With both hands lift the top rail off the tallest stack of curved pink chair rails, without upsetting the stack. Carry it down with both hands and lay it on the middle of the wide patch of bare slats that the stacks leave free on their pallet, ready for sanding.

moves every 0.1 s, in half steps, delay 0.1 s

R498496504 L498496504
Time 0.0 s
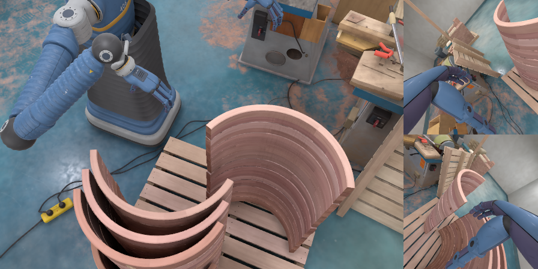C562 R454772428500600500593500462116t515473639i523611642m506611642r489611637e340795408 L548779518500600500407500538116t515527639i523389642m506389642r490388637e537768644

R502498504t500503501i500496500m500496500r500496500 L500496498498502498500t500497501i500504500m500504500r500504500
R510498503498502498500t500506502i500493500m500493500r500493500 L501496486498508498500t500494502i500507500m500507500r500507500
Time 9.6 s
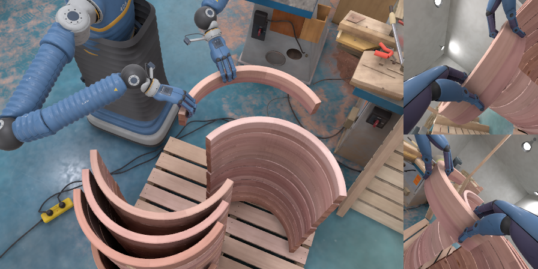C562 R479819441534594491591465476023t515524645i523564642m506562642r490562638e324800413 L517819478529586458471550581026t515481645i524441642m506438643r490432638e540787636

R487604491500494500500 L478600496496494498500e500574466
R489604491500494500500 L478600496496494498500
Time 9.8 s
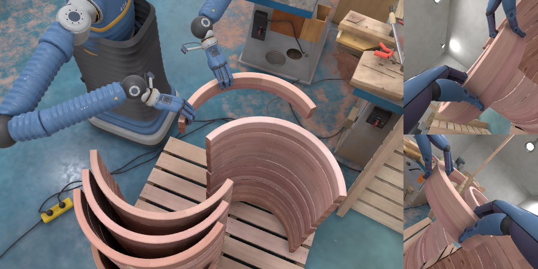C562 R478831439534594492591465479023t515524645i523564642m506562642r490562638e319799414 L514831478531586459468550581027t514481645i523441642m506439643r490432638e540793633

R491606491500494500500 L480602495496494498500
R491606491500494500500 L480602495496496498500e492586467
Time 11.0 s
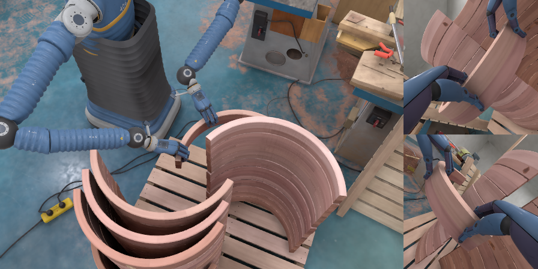C562 R469900432535594497593465490023t515524645i523563642m506562642r490562638e321805414 L501900475535586463459550576027t514482645i523441642m506439643r490432638e530844620

R466598500 L456596499e462576475
R460596503498498500500 L452594499e460574475
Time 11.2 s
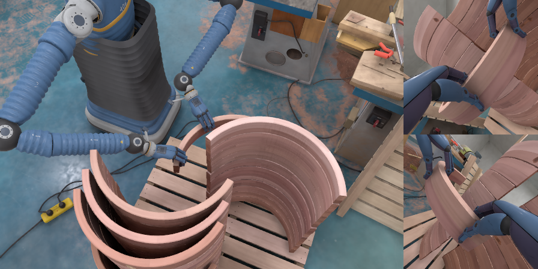C562 R465911432535594497593465491023t515524645i523563642m506562642r490562638e322807413 L496911474535586463458549576027t514482645i523441642m506439643r490433638e527851618

R458594507 L450594504496498498500e456576479
R456594507 L448592504e454576479
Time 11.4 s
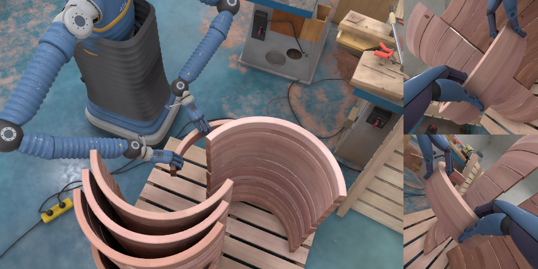C562 R460922432535594497593465491023t515524645i523563642m506562642r490562638e323810413 L492922475535586463458549576027t514482645i523442642m506439643r490433638e523858616

R454594507 L446590504e452572479
R453592509 L444590504496502496500e450570479
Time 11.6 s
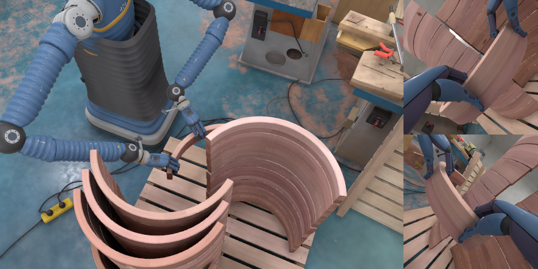C562 R455933432535594497593465491023t515524645i523564642m506562642r490562638e324813413 L487932475535586463457550576027t514482645i523442642m506439643r490433638e519865615

R452590507e522538498 L444588504e449568482
R453592509500502498500 L446590506e447566482
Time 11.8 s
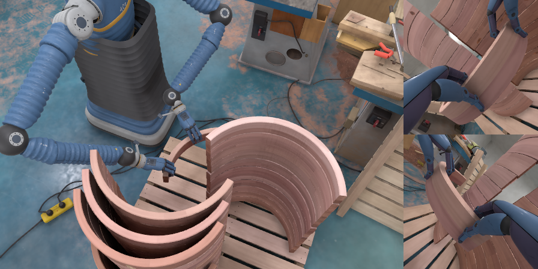C562 R449943433535594497593465491023t515524645i523564642m506562642r490562638e325816413 L481943475535586463458550576027t514482645i523442642m506439643r490433638e514872613

R457592509 L446590506e445564482
R455594511 L448592506498502498500e443562482
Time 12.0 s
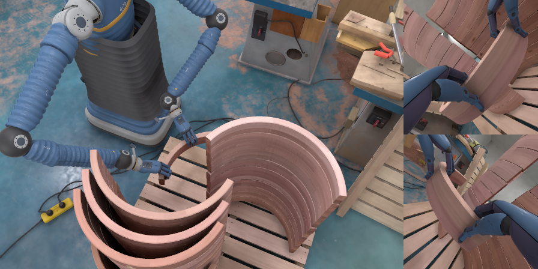C562 R444953434535594498593465491023t515524645i523564642m506562642r490562638e327821413 L476953476535586463458550576027t514482645i523442642m506439643r490433638e509878612

R459594511498502500500 L450592506e441560482
R463596511 L452594505496502498500e439560482
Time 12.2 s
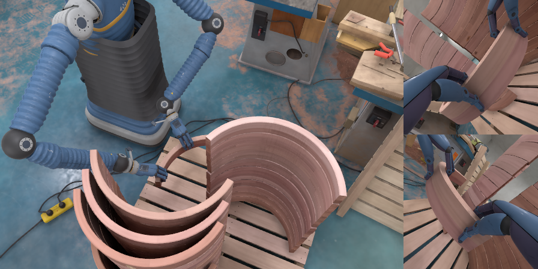C562 R439964435535594498593465491023t515524645i523564642m506562642r490562638e329826413 L471964477535586463459550576027t514482645i523442642m506439643r490433638e503884611

R467598508498502498500 L456594505e437558482
R470600508 L462596503e433558483
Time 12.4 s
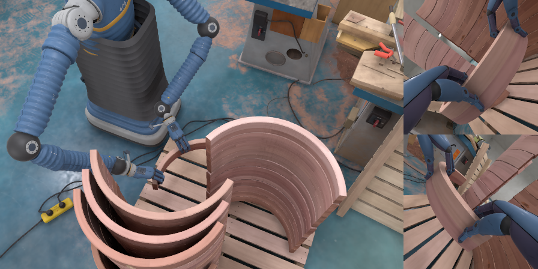C562 R434975435534594497593466490023t515524645i523564642m506562642r490562638e332833414 L466975477535586462459550576027t514482645i523442642m506439643r490433638e498889610

R476600508498502498500 L468596500e418574500
R482602507 L472600502t507466498r500505498
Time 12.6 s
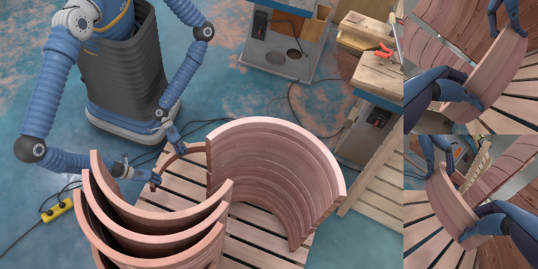C562 R430986436535594497593465490023t515524645i523564642m506562642r490562638e335840415 L463986477535586462459550576027t514482644i523442642m506439643r490433638e490896610

R488604507 L474602504e424548477
R494602504 L482600501e431534461
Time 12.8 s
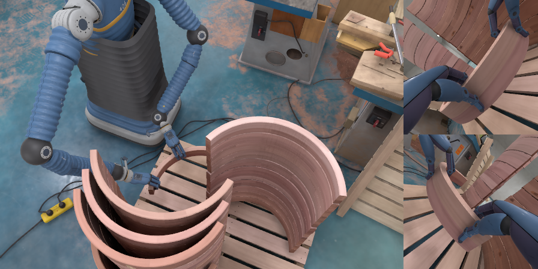C562 R428997436534594497593466489023t515524645i523564642m506562642r490562638e338849418 L461997478534586462459550577027t514482644i523442642m506439643r490433638e483901609

R498600504 L486596499e425534463
R502594504 L488590501498502498500e424538467
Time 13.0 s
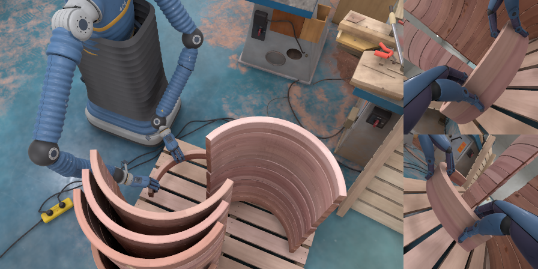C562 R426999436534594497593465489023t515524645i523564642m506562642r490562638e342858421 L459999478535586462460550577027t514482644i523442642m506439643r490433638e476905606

R506578504498502498500 L492574499e427528467
R508562505 L494558498e434524469
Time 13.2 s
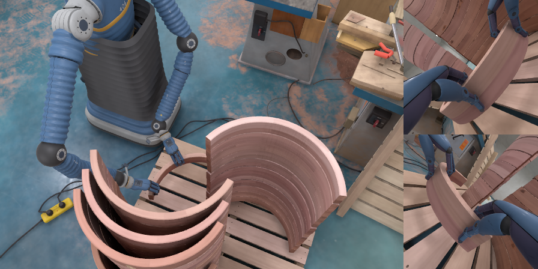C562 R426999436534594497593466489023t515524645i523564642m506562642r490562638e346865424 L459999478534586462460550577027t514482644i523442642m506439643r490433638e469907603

R508548503 L494544498e442520470
R510536503 L496532498e448516474
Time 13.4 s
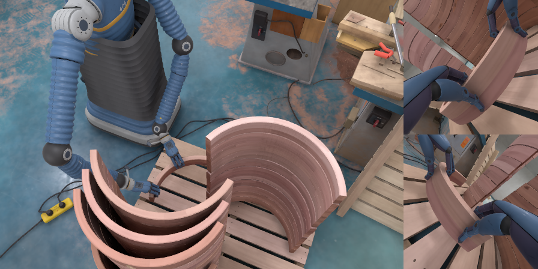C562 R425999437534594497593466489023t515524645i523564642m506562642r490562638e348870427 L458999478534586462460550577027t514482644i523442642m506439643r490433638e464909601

R510528503 L496526498t508466498e452514475
R510524501t503530497m499490496r500494498 L496520496e456512475
